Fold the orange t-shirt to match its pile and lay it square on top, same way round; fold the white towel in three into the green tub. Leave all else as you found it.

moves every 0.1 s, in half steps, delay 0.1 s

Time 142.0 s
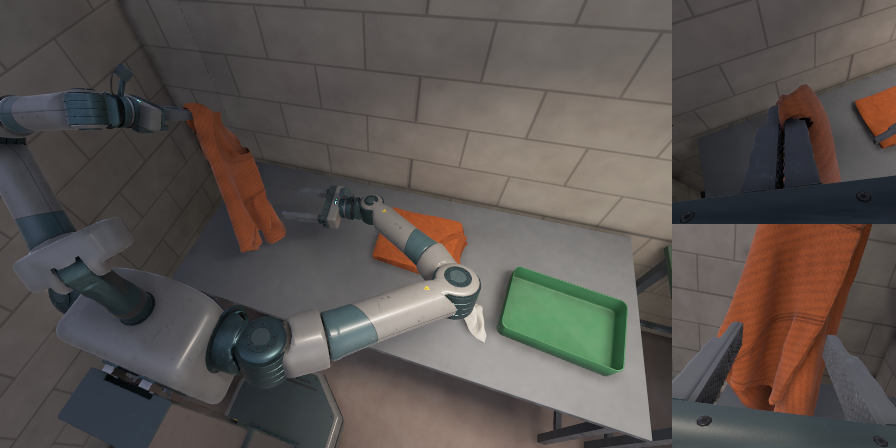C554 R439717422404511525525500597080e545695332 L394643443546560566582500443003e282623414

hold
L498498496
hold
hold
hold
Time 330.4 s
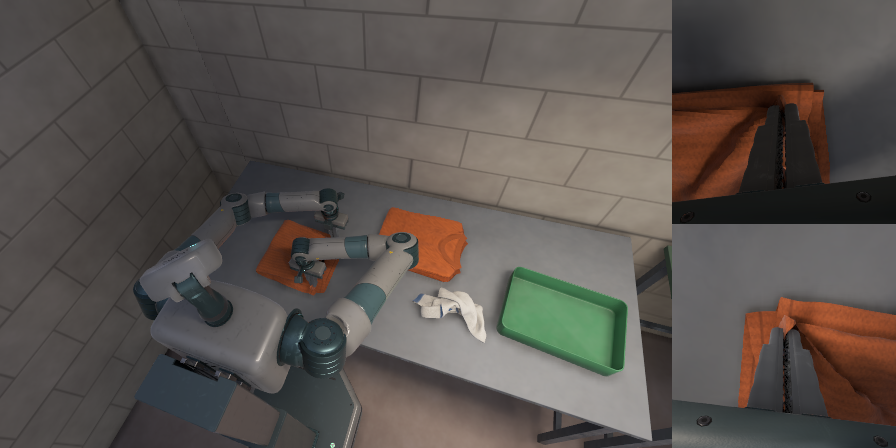C554 R443829406500600500407500538003e526751393 L465829459500600500592500462004e381751446

R487498501 L490498500 B500496500
L493498500
hold
hold
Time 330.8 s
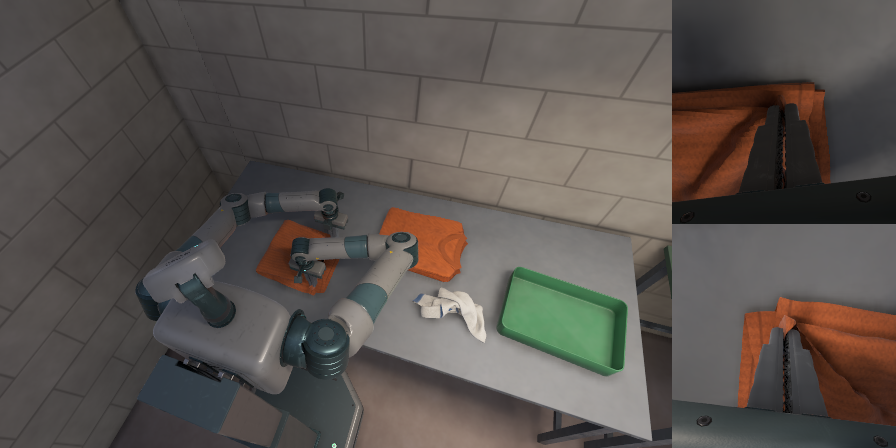C554 R443829406500600500408500538003e525751393 L465829459500600500592500462004e381751446

L498498499
hold
R500498497500500503500 L501498498500500503500
R501500496503500507500 L501498498504500505500
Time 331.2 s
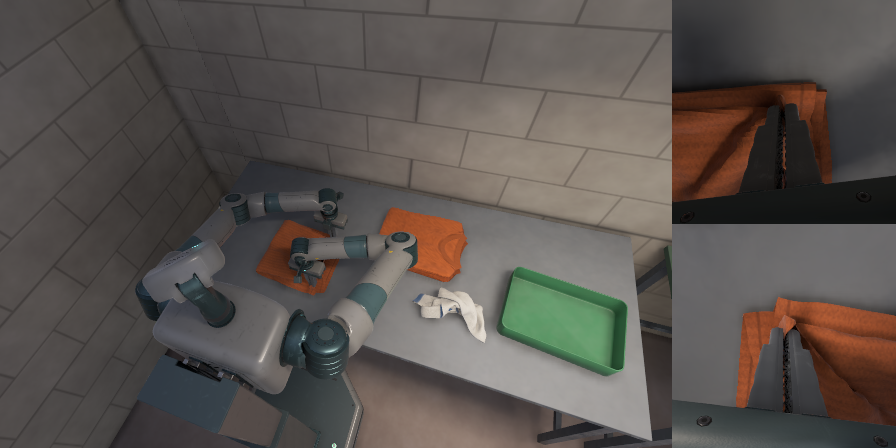C554 R443829406500600500408500538003e525751393 L465829459500600500592500462004e381751446

R501500496505500511500 L503500500505500511500
R502500494505500513500 L503500500507500515500
R502500494507500517500 L504500501507500517500
R502502494508500520500 L504500501509500521500
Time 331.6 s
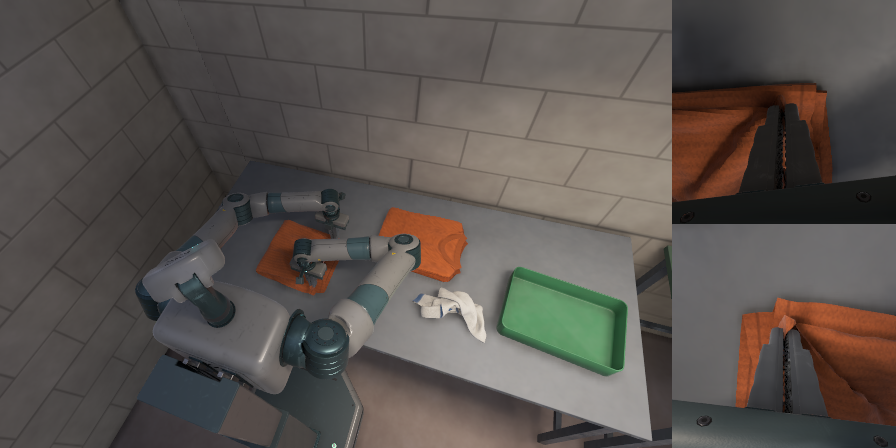C554 R443829406494600503408493538003e530752390 L465829459494600503592507462004e386750445

R502502494510500524500 L506500502510500524500
R503502492510500524500 L506500502512500525500
R503502492509500526500 L505500503512500525500
R503502492509500526500 L505500503510500524500
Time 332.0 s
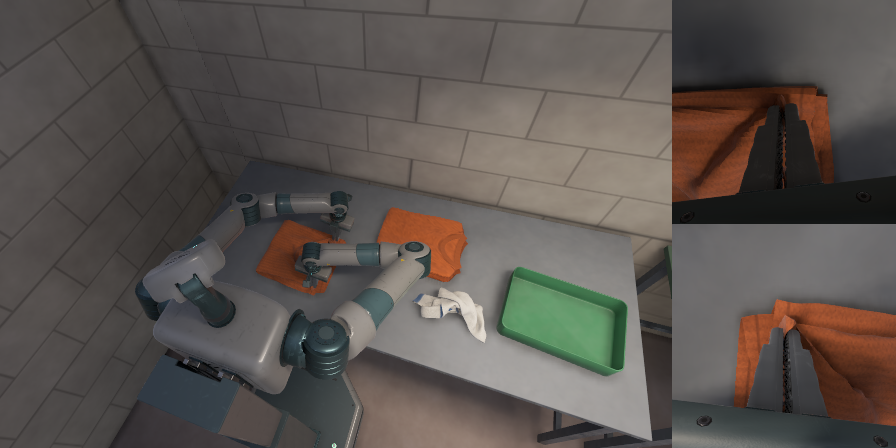C554 R443829405482598508409480537003e538755382 L466830460481598507591520463004e396749442

R500502493509500526500 L505498503510500524500
R500500493510500524500 L503498502510500524500
R500500493509500521500 L503498502511500522500
R502498494509500519500 L503498502511500520500
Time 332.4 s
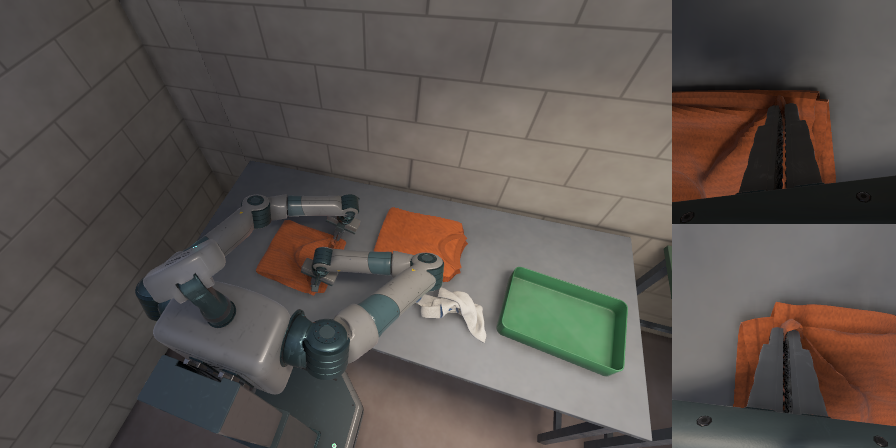C554 R444830404469594512413467536003e545758373 L467830461469594512587533464004e406748438

R501498496507500515500 L502496501508500516500
R498498496505500513500 L502496501
hold
hold
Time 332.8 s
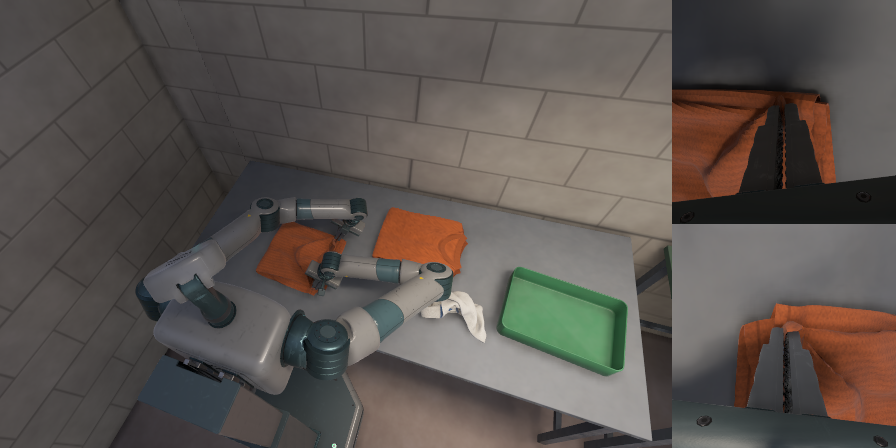C554 R444830404463591515416460535003e549759367 L468830461462591515585540465004e412747435

L498498499502500501500
hold
hold
R500500497
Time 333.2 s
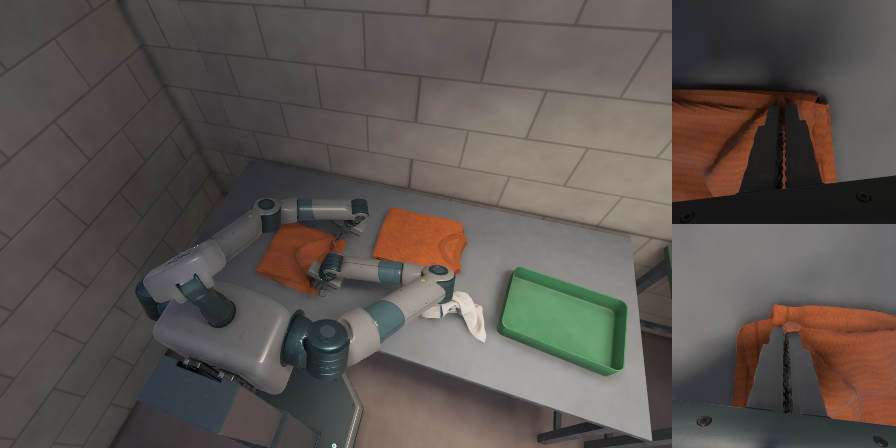C554 R444830404462591516416459535003e549759366 L468830461462591515584541466004e412747434

hold
hold
hold
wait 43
R503502495503500502500 L502502497502502504500
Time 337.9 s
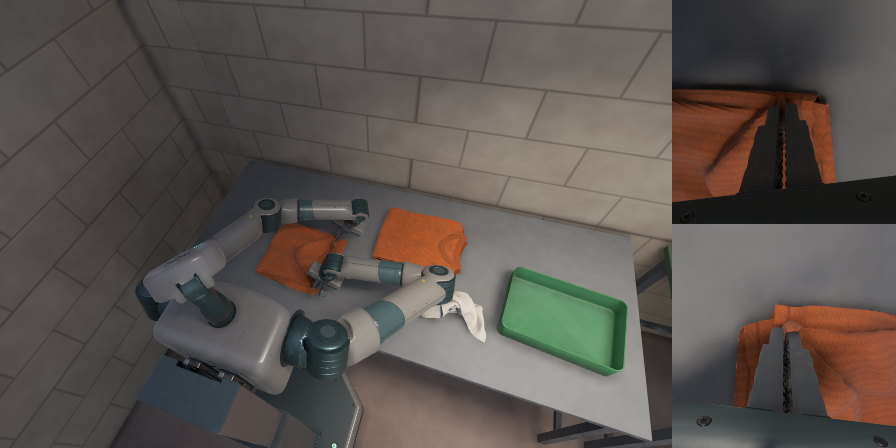C554 R444830404462591515416459535003e550759366 L468830461462591515584541466004e412748434

R510506492505500506500 L509504494507502507500
R515510489509500509500 L515506489509504511500
R518510488509502511500 L518506488511502512500
R514508490 L512504489509502509500
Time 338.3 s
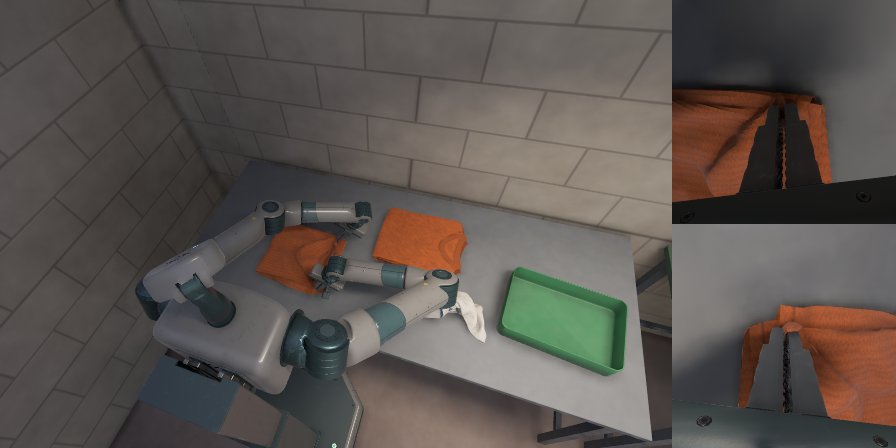C554 R446831403459589519418455534003e553760361 L470831460458589519582546466004e418748430

R507504493
R500500497503500502500
hold
R498500499
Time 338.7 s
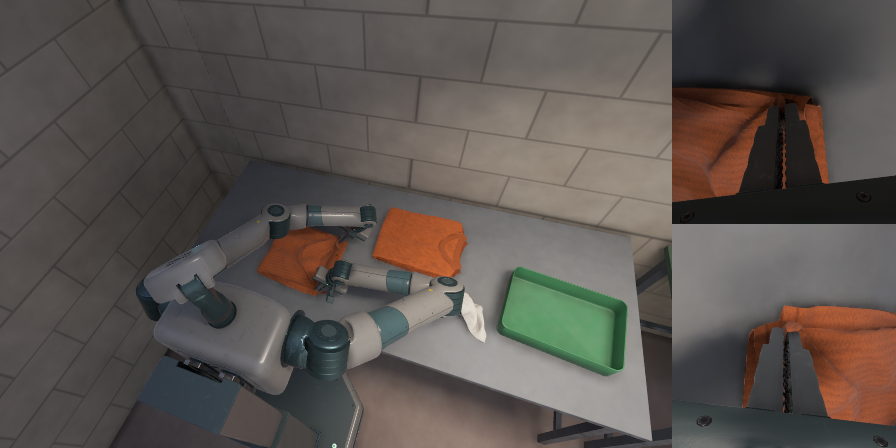C554 R447832402457588521419452533003e554761357 L471831459456587521581548467004e420749428

L498498499
hold
hold
hold
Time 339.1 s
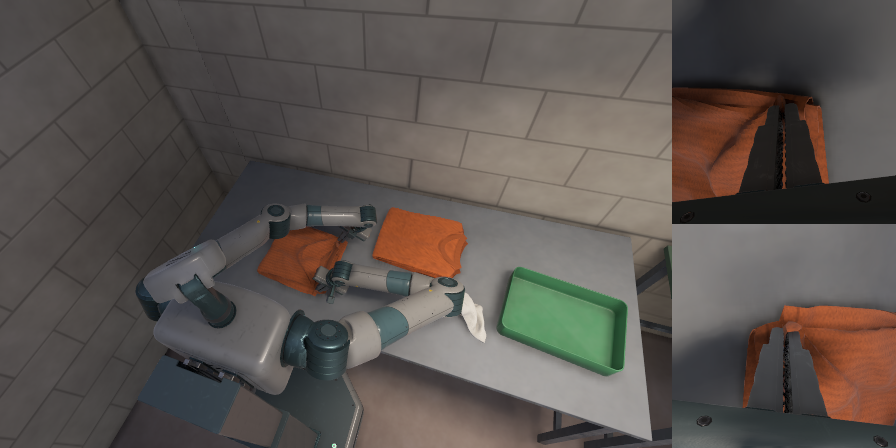C554 R448832402456588521419452533003e555761357 L471831459456587521581549467004e420749428

R497498498500500500515 L496498499500500500514
hold
hold
hold
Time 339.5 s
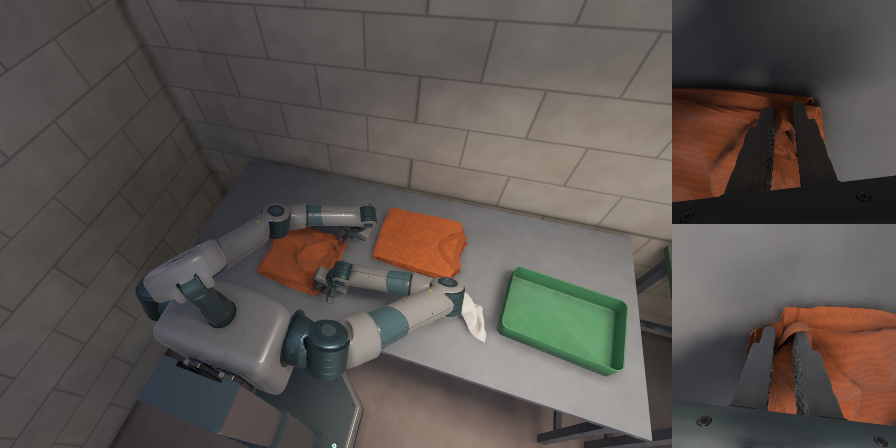C554 R448832402456587521419452533018e555761357 L471831459456587521581549467018e420749428

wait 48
R502500497500500497500 L503498495500500497500
R508500496499500494500 L509498494499500494500
R517500493497500490500 L520498489497500490500
R525498488495500487500 L526498487496500488500
